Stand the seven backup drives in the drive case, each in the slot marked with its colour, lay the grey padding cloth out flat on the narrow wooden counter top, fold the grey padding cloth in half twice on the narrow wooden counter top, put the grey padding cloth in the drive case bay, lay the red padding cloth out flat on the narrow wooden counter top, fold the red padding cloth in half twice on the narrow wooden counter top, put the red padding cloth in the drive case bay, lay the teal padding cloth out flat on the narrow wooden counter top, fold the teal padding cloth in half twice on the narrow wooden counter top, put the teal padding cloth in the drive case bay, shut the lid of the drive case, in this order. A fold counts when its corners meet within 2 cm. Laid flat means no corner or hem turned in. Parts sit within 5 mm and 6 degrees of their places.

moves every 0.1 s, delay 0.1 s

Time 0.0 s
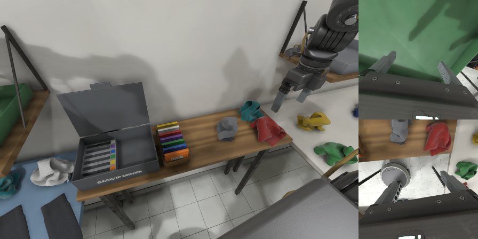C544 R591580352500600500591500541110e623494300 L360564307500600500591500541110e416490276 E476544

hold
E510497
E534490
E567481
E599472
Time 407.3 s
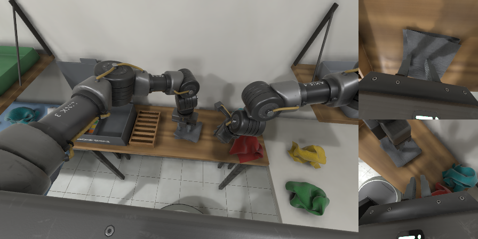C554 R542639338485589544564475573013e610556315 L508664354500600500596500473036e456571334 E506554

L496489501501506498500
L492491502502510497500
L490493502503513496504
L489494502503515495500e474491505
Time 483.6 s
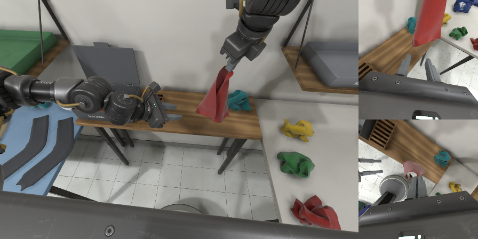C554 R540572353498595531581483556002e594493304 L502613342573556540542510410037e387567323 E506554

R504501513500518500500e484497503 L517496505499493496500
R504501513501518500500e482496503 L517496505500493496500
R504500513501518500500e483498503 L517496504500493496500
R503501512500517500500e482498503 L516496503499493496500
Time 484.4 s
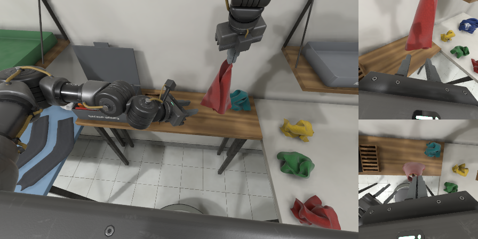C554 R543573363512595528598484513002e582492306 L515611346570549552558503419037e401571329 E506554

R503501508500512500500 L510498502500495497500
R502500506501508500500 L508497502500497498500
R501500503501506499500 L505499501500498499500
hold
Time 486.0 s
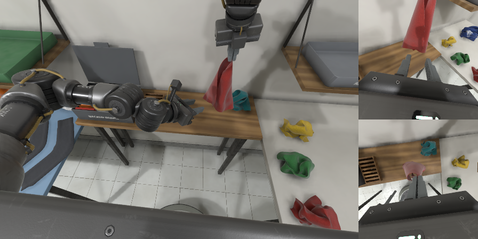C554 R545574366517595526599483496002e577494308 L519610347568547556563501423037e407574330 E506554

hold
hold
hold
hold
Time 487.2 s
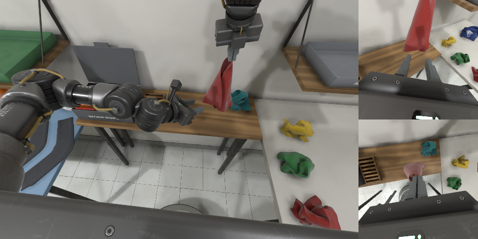C554 R545574366517595526599483496002e577494308 L519610347568547556563501423037e407574330 E506554

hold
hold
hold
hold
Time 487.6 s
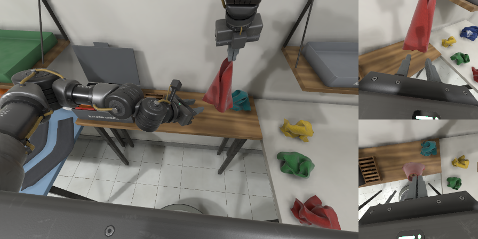C554 R545574366517595526599483496002e577494308 L519610347568547556563501423037e407574330 E506554

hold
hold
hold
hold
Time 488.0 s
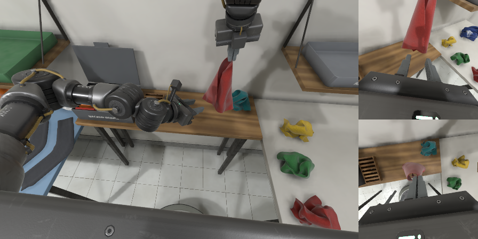C554 R545574366517595526599483496002e577494308 L519610347568547556563501423037e407574330 E506554

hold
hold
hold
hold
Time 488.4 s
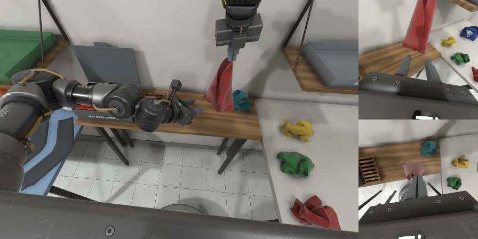C554 R545574366517595526599483496002e577494308 L519610347568547556563501423037e407574330 E506554

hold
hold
L503502501500499499497
L506504503500498499500
L512507505501497498500
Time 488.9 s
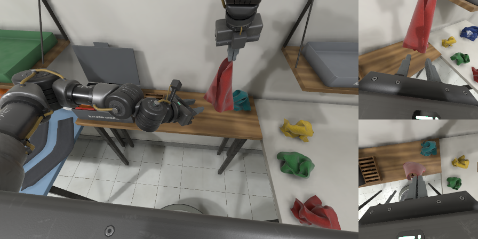C554 R545574366517595526599483496002e577493308 L519610347568547556564500423037e407575330 E506554

L516508508502495498497e516523497
L518511509503494498500e519526496
L519510509503494498500
L517510508502495498500
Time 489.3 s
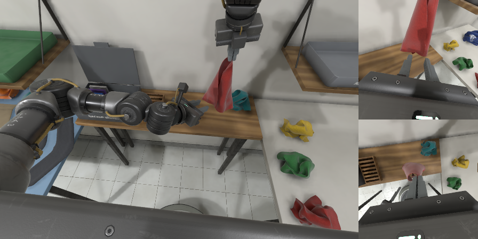C554 R545574366517595526599483496002e577493308 L525613350566544561568500427031e413583329 E506554

L515509509501496498500
L512508510
L510506510501499499500
L510506509
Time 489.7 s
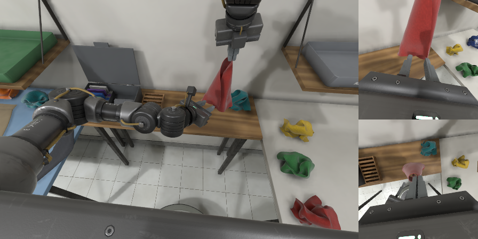C554 R544573366517595526599483496002e577493308 L532617354563541566572500431031e420589328 E506554

L509506509
L509505509
L508505508
L506504506
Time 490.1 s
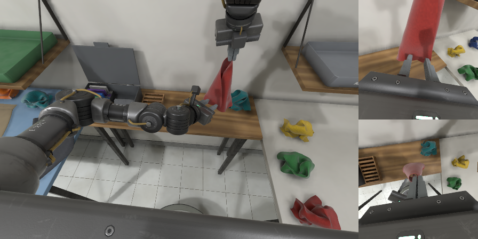C554 R544574366517595526599483496002e577493308 L536620358563541566572500431031e424591328 E506554

L504503504
L502501502
hold
hold
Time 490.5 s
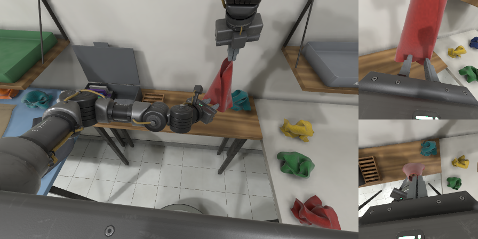C554 R544574366517595526599483496002e577493308 L537621360563541566572500431031e426591328 E506554

hold
hold
hold
hold
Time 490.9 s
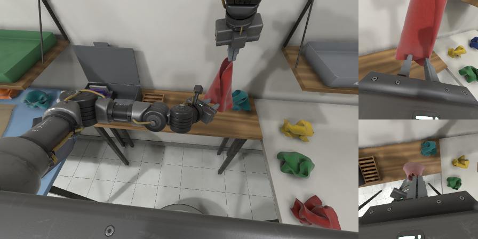C554 R545574366517595526599483496002e577493308 L537621360563541566572500431031e426591328 E506554

hold
hold
hold
hold
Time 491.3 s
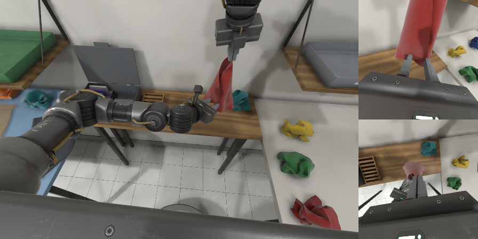C554 R545574366517595526599483496002e577493308 L537621360563541566572500431031e426591328 E506554

hold
L499499498
L497498496500499500504
L495496494499497501500
L494495492499496501506
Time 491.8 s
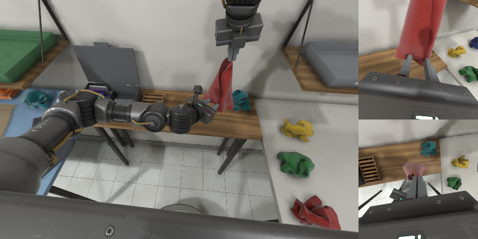C554 R544574366517595526599483496002e577493308 L537621359562541567573500432031e425591328 E506554

L493494490499496501500e500498501
L492494489499496501500
L492494490499496501500
L493495491499497501500
